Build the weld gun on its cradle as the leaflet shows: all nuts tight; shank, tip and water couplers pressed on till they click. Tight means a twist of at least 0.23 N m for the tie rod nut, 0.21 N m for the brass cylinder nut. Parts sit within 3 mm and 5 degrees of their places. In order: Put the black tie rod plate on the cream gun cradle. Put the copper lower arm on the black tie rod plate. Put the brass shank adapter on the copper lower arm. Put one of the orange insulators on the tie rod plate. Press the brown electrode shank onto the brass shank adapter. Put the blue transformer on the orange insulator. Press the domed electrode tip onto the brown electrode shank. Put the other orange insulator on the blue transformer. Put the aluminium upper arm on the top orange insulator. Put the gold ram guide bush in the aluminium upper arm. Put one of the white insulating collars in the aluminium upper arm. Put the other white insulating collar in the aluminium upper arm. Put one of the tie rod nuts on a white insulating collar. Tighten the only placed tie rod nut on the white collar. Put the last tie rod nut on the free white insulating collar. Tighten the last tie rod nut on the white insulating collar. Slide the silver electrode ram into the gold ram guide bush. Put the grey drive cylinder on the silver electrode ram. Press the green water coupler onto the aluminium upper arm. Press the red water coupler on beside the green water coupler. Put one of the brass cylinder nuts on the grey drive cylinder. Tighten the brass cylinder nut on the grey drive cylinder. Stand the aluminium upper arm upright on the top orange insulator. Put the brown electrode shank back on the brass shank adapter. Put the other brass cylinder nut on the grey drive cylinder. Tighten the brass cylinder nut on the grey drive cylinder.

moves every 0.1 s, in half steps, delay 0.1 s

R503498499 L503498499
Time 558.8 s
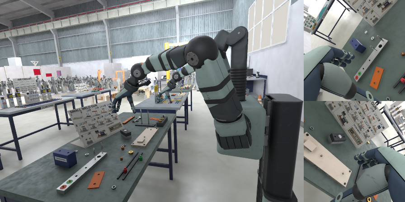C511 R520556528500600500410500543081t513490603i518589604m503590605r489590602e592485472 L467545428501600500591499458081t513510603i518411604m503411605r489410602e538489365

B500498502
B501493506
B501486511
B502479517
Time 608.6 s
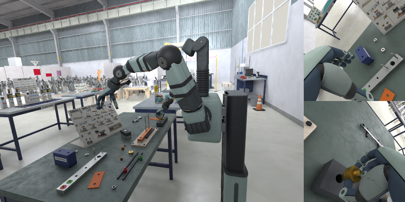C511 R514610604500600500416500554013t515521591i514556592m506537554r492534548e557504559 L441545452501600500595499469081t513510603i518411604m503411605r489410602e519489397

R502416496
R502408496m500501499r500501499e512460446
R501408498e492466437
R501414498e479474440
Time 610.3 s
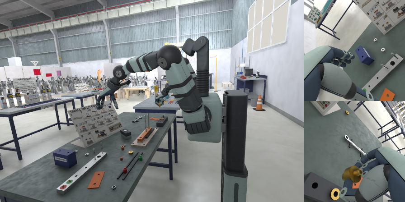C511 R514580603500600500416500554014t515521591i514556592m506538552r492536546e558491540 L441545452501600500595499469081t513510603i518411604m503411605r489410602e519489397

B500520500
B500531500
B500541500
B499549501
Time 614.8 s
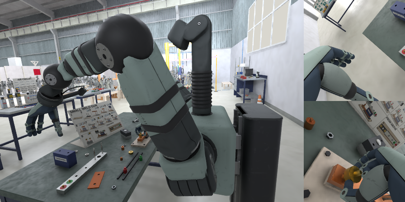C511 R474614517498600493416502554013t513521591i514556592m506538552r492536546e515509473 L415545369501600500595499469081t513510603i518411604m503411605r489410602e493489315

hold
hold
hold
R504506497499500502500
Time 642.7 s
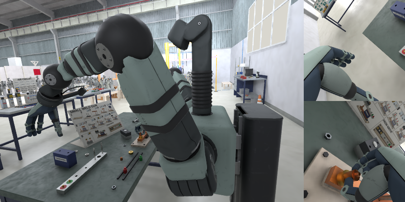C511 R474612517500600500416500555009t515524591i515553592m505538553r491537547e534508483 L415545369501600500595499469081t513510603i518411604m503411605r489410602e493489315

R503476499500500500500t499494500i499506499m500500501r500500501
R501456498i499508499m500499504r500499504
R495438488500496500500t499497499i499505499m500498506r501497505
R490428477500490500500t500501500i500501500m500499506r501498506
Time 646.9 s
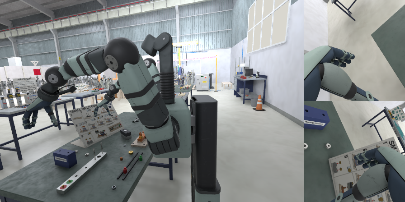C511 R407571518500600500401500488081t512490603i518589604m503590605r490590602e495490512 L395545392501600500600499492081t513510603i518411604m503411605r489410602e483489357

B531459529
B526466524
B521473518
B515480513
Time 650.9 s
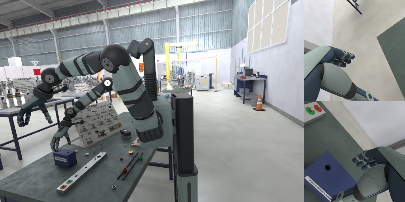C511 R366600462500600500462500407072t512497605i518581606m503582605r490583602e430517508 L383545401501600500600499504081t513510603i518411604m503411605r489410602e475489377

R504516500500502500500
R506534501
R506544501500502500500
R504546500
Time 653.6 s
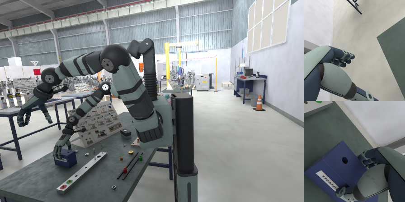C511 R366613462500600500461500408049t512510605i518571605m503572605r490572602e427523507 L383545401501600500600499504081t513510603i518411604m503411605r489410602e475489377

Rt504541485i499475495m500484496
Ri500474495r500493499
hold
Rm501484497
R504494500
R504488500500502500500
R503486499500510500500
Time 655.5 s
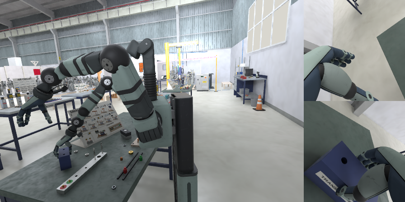C511 R365612461500600499411500454048t513510605i518570605m504570606r489571602e432515500 L383545401501600500600499504081t513510603i518411604m503411605r489410602e475489377

R502488501500536500500
R500490500500538500500
R500492500502536501500
R502496501502524501500
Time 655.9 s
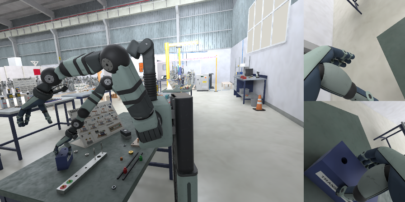C511 R365612461500600499402500480048t513510605i518570605m504570606r489571602e433514494 L383545401501600500600499504081t513510603i518411604m503411605r489410602e475489377

R504500502
R505500503
hold
hold
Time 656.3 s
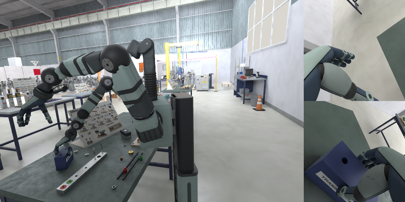C511 R365613461499600500401499486048t512510605i518570605m504570606r489571602e433515491 L383545401501600500600499504081t513510603i518411604m503411605r489410602e475489377

hold
Rt503533492i499481497m500488498r501495500
Rt501512499i500494500m500496500r500498500
Rt500499500i500501500m500501500r500501500
hold
R505498503r500501500
Rt500500499i500501500m500501500r500501500
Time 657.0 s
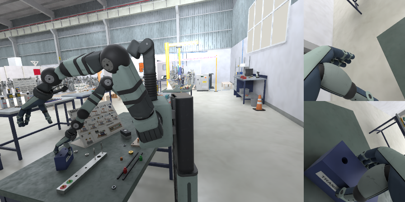C511 R365612461500600500401500486052t512508605i518572605m504572606r489572602e433515491 L383545401501600500600499504081t513510603i518411604m503411605r489410602e475489377

Rt500497500i500502500m500502500r500503500
Rt500493500i500506500m500506500r500507500 L502502505502500501500t500499501i500502501m500502500r500502500
Rt500491500i500510500m500510500r500509500 L493526526508498502500t500496501i500505501m500505500r500505500
R502492501r500507500 L486552549517498502500t500496501m500505500r500505500
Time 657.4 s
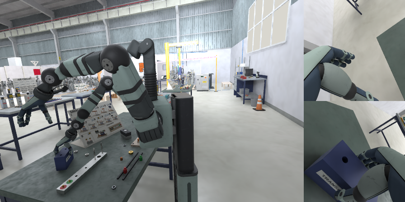C511 R365612461500600500401500487061t512503605i518577606m504577606r489578602e434514491 L383546402500600502600500504081t513509604i518412605m503412605r489411602e475489377

R499474502t500497500i500503500m500503500r500503500 L479568563521496502500t500494501i500505500m500505500r500505500
R499450502t500497500i499502500m500502499r500503500 L478574569523496503500t500493501i500502500m500501500
R502430505496500500500i499500500m500501499r500501500 L478576572525496504500t500480502i500509502m500505501r500502500
R504426509489500499500m500500499 L478574572525496504500t500499500i500502500m500501500r500501500
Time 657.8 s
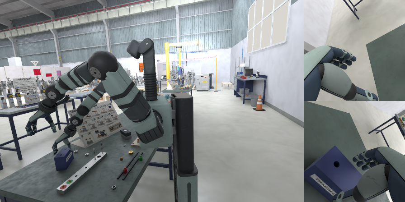C511 R365605461500600500401500487074t512498604i518584606m504583605r489584602e436511492 L378561416499598517600500507072t513501605i518418605m503417605r490417602e466493375

R503446511486500497500i500498500m500498500r500498500e508480545 L478576572525496504500t500505499i500499500m500501500
R500476513483500498500i500498500 L478576572525498504500i500496499
R497496519475500496500 L477578571525498504500
R496502525464500495500 L475578570525496504500
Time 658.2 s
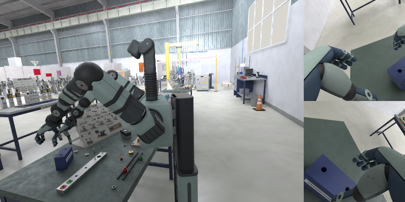C511 R365596463501599488401500487073t512497604i517582606m504582605r489583602e439506500 L373578432496593535600501509071t513502605i518419606m503418605r490418602e452501377

R497504532456500493500 L477576571526496502500
R498504535452500493500 L479574570526496502500
R499504533452500493500 L483564559521496502500
R500504527458500494500 L488550545517498502500
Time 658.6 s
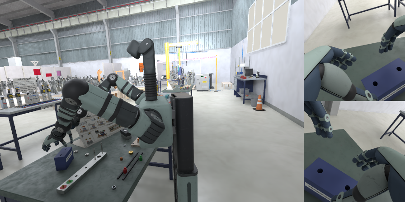C511 R364597469506590456401500487072t512497604i517581606m504582605r489582602e436511520 L368595447493585552599500513072t513503605i518419606m503418605r490418602e439513382

R501502516474500498500 L494526524
hold
hold
hold
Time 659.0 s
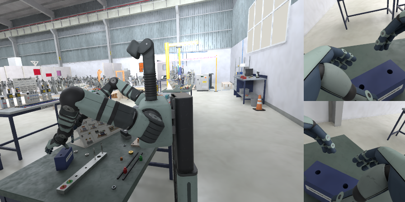C511 R364598471507582443401500487072t512497604i517581606m504582605r489582602e435518532 L366600452493582557599500513072t513503605i518419606m503418605r490418602e434520385

hold
hold
R501516498 L504516500502496501500
R499534497501498498500 L507534499502494501500
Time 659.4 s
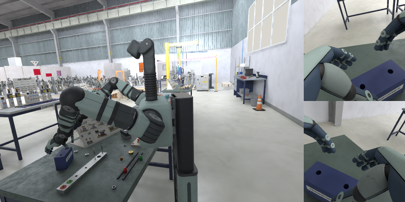C511 R364598471507582443401500487072t512497604i517581606m504582605r489582602e435518532 L366600452492582557599500514072t513503605i518419606m503418605r490418602e434520385

R499550497 L505548498
R501558498 L502552496
R503550499 L501546498
R502532501t500502500i500499500m500498500r500498500 L502532501t500499500i500501500m500501500r500502500
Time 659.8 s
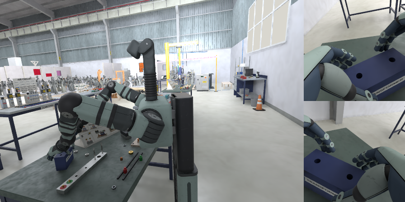C511 R363609471509582443401501486072t512497604i517581606m504582605r489582602e431524531 L367611452491582557599500516072t513503605i518419605m503418605r490418602e431525386

R504518500t500505500i500496500m500495500r500495500 L504516500t500495500i500504500m500504500r500505500
R505508498t500505500m500495500r500494500 L505508498i500504500m500505500r500505500
Rt500505500i500497500m500495500r500495500 Lt500496500i500504500m500505500r500505500
R501500498t500505500i500497500m500495500r500495500 L501500498t500496500i500504500m500505500r500505500
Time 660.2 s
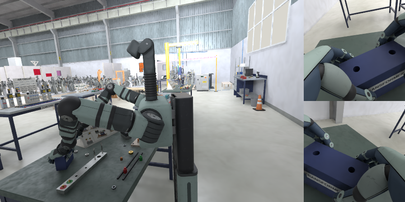C511 R363613471509582443401501486063t512501604i517578606m504577605r489577602e429527530 L367615452491582557599500516064t513499605i518422606m504422605r490422602e429528386

Rt500505500i500496500m500495500r500495500 Lt500496500i500504500m500505500r500505500
Rt500505500m500495500r500495500 Lt500496500i500504500m500505500r500505500
Rt500505500i500497500m500495500r500495500 Lt500496500i500504500m500505500r500505500
Rt500505500i500496500m500495500r500495500 Lt500496500i500504500m500505500r500505500
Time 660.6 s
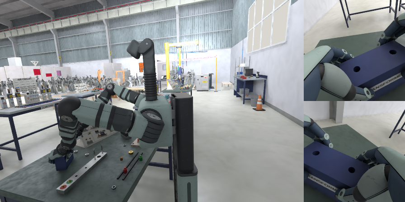C511 R363613471509582443401501486053t512507604i517574606m504572605r489571602e429527530 L367615452491582557599500516054t513495605i518427605m504428605r490429602e429529386

Rt500499500m499500500r500500501 Lt500501500i500504500m500502500r500505500
Ri500496500m500501500r500501500 Li500505500m500500499r500499500
Rt500501500i500501500m500499500r500500499 Lt500492500i500503500m500502499r500501500
Rt501518498i500493499m500494499r500498500 Lt501474497i500511499m500507499r500503500
Rt503533493i500483498m500489498r500496500 Lt503460490i500520496m500512498r500505499
Rt504542487i500476495m500486497r500493500 Lt504458487i499523495m500514497r500507499
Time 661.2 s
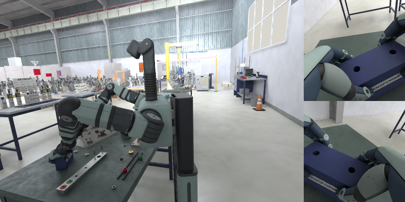C511 R363613471509582443401501486049t512509604i517570605m503571605r489571602e429527530 L367615452491582557599500516049t513492605i518431606m504430605r490430602e429529386

Lt504458486i499525494m500516496
Rt504542486i500474495m500484497r501493499
hold
Lm501515497
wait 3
R504496497 L504496497
hold
hold
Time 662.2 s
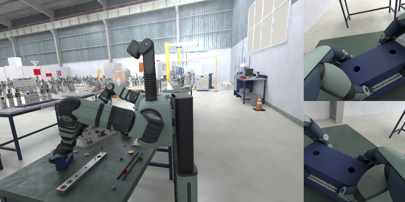C511 R363613471509582443401501486048t513509605i518569605m503570605r490570602e429527530 L367615452491582557599500516048t513491605i517431605m504431605r489431602e429528386

R505478498 L505478498
R506460497 L506458497
R506434492 L507434490
R516416486501502503500 L516416481e525460473
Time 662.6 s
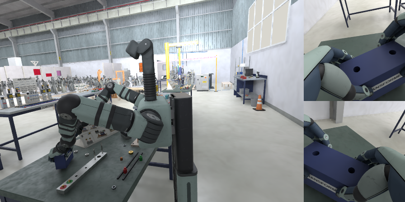C511 R363609470509582443401501486048t512509605i518569606m503570606r490570602e430525530 L367610452491582557599500516048t512491605i517431605m504431605r489431602e430526386

R530412473501504503500 L525410468502504501500e535458458
R536414460501506503500 L533414454500506500500
R539418455500506500500 L536418449500506500500
R537418454500508500500 L534416448500506500500
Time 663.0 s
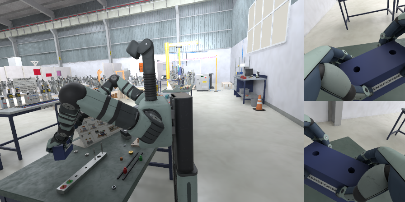C511 R369592464506582443401500489048t512509605i518569606m503570606r490570602e437513529 L372593445493582557599500513048t512491605i517431605m504431605r489431602e439516377

R539420455502508501500 L536418449500506500500
R540418458502506501500 L536418451500506500500
R542418459500506500500 L536418451500506500500
R539420459500508500500 L536418451500506500500
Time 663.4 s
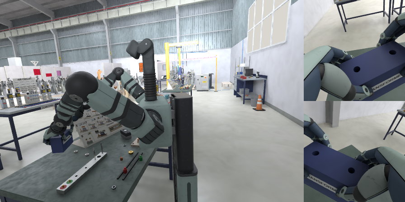C511 R377576453504582443400501494048t512509605i518569606m503570606r490570602e446501523 L379577434495582557600500508048t512491605i517431605m504431605r489431602e452508365

R539422459500508500500 L534420452500506500500
R534428464 L531426457500506500500
R521454481499504502500 L521452473
R508480497t505543485i499476494m501485496r500493499 L507478490
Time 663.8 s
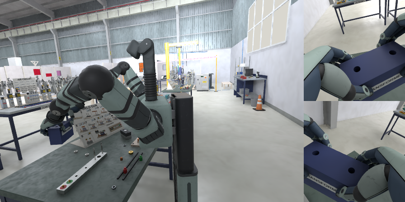C511 R384561443502582443400501498048t512509605i518569606m503569606r490570602e456493517 L385562425498581558600500504048t512491605i517431605m504431605r489431602e466504356

hold
R496496512500500500500 L498494504
hold
hold
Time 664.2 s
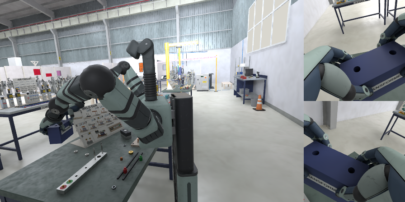C511 R384561443502582443400501498048t513509605i518569605m504569606r490570602e457492516 L385562425499582558600500503048t512491605i517431605m504431605r489431602e467504356

R504492505
B497497498
B492491495
B486484492
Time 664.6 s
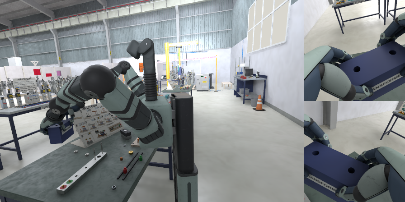C511 R384560444501582443400501499048t513509605i518569605m504569606r490570602e457492517 L386562425499581558600500503048t512491605i517431605m504431605r489431602e468504356

B480478488
B474472484
B469467482
B465463480
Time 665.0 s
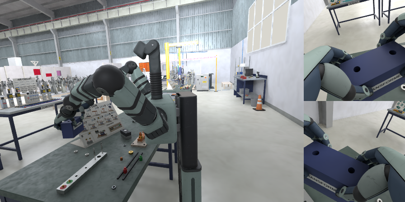C511 R394560460499582443400501503048t513509605i518569605m504569606r490570602e468492529 L394562442501582558600500499048t512491605i517431605m504431605r489431602e472504367

B461459477
B458456475
B455453474
B453451473
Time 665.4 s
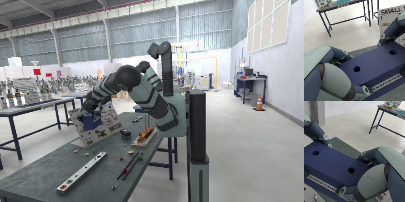C511 R411560487495582443400501510048t513509605i518569605m504569606r490570602e489492549 L410562468505582558600500492048t512491605i517431605m504431605r489431602e483504388

B452450472
B452449471
B453450472
B454451473
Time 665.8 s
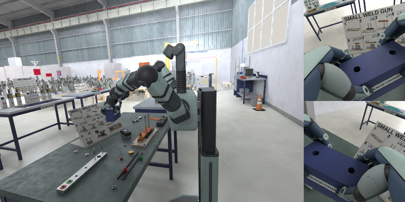C511 R436560519490582443402500518048t513509605i518569605m504569606r490570602e518492573 L433561500510582557599500483048t512491605i517431605m504431605r489431602e498504413

B456454474
B459456475
B462460478
B466464480
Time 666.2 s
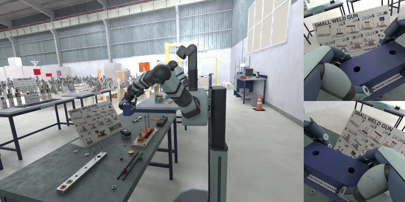C511 R460560545485582444403501526048t513509605i518569605m504569606r490570602e546492593 L456562527514582556597500476048t512491605i517431605m504431605r489431602e513504435

B471469483
B476474486
B481479489
B487486492
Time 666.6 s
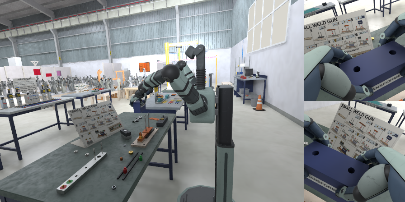C511 R476560561483582445405501531048t513509605i518569605m504569606r490570602e567492605 L471562543517582555596500471048t512491605i517431605m504431605r489431602e525504450

B493492495
hold
hold
hold
